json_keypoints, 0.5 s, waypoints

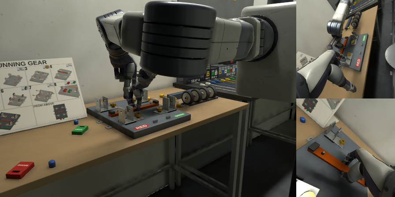R 555 152 866, 0 -3 -100, 99 -14 1, 22, tips 16 27 124, 24 64 126, 7 64 126, -10 43 56, -22 42 51. L 370 346 1002, 0 0 -100, -58 82 0, 71, tips 15 12 123, 15 -105 124, 6 -44 74, -10 -41 66, -21 -39 60. Base. Camera -167 830 1164, 66 -70 -25, -73 -68 -2
{"right": {"points": [554.7, 155.8, 985.5, 534.0, 155.1, 865.4, 575.7, 149.2, 865.6], "thumb": [15.7, 27.2, 123.9], "index": [23.8, 64.3, 125.6], "middle": [6.7, 64.3, 125.6], "ring": [-10.2, 42.6, 55.9], "little": [-22.3, 42.2, 51.0]}, "left": {"points": [370.2, 345.3, 1121.8, 343.5, 382.8, 1001.9, 396.4, 308.3, 1001.6], "thumb": [14.8, 12.1, 122.9], "index": [15.4, -104.9, 123.6], "middle": [5.7, -43.5, 74.4], "ring": [-10.0, -40.7, 65.6], "little": [-21.2, -39.0, 59.7]}, "base": [0.0, 0.0, 0.000]}

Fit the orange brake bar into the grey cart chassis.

{"right": {"points": [554.9, 155.7, 983.1, 526.2, 156.3, 863.0, 583.9, 148.2, 863.4], "thumb": [15.4, 17.8, 124.1], "index": [23.9, 74.6, 125.6], "middle": [6.7, 74.4, 125.6], "ring": [-10.2, 42.6, 57.9], "little": [-21.8, 41.2, 52.9]}, "left": {"points": [370.2, 345.3, 1122.8, 355.0, 366.6, 1002.9, 384.9, 324.5, 1002.8], "thumb": [15.0, -14.9, 124.8], "index": [14.7, -74.6, 125.4], "middle": [5.7, -43.5, 74.3], "ring": [-10.1, -40.8, 65.5], "little": [-20.9, -39.0, 59.7]}}
